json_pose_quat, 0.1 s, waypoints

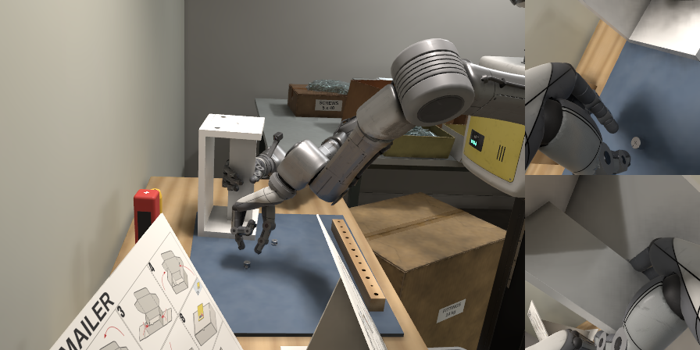R 700 -105 157, 3 100 -1, 100 -3 3, 20, tips 15 25 131, 24 67 131, 6 55 131, -11 65 131. L 692 70 65, 9 23 -97, -87 49 4, 12, tips 15 -31 134, 16 -71 135, 7 -47 80, -11 -43 71. Base. Camera 805 1023 590, -13 -93 -35, -99 12 6
{"right": {"position": [0.700, -0.105, 0.157], "rotation": [0.484, -0.502, -0.501, -0.513], "gripper": 0.020, "thumb": [0.015, 0.025, 0.131], "index": [0.024, 0.067, 0.131], "middle": [0.006, 0.055, 0.131], "ring": [-0.011, 0.065, 0.131]}, "left": {"position": [0.692, 0.070, 0.065], "rotation": [0.097, -0.497, 0.859, 0.079], "gripper": 0.012, "thumb": [0.015, -0.031, 0.134], "index": [0.016, -0.071, 0.135], "middle": [0.007, -0.047, 0.080], "ring": [-0.011, -0.043, 0.071]}, "base": [0.000, 0.000, 0.000]}

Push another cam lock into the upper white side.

{"right": {"position": [0.700, -0.106, 0.153], "rotation": [0.481, -0.501, -0.503, -0.514], "gripper": 0.005, "thumb": [0.010, 0.067, 0.115], "index": [0.022, 0.052, 0.126], "middle": [0.006, 0.047, 0.127], "ring": [-0.011, 0.060, 0.130]}, "left": {"position": [0.695, 0.071, 0.055], "rotation": [0.099, -0.498, 0.858, 0.076], "index": [0.016, -0.072, 0.136]}, "base": [0.000, -0.001, 0.000]}
